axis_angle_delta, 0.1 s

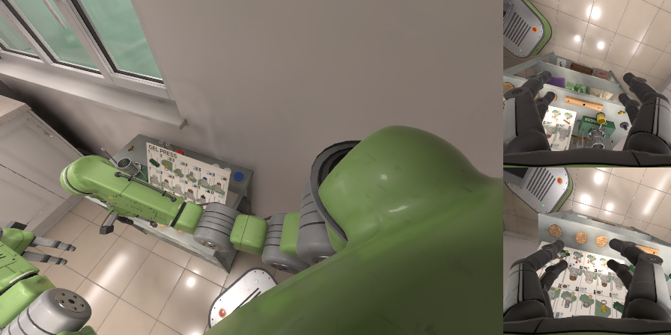R 484 105 262, 0 0 -100, 69 72 0, 66, tips 19 -41 146, 18 41 147, -18 41 146, -18 -41 146. L 558 374 258, 0 0 -100, 69 73 0, 107, tips 18 62 147, 18 -61 147, -18 -62 147, -18 62 146. Base. Camera 92 -44 845, 47 -36 -80, -61 -79 0

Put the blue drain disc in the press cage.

right position: 0.2 -0.9 0.1; rotation: -0.07 0.06 1.00 1.0; gripper: 6.3; thumb: 0.0 0.3 0.0; index: 0.0 -0.3 0.0; middle: 0.0 -0.2 0.0; ring: 0.0 0.3 0.0
left position: 0.0 0.1 0.0; gripper: 10.8; thumb: 0.0 0.1 0.0; index: 0.0 0.0 0.0; middle: 0.0 0.0 0.0; ring: 0.0 0.0 0.0
base: 0.0 0.0 0.0
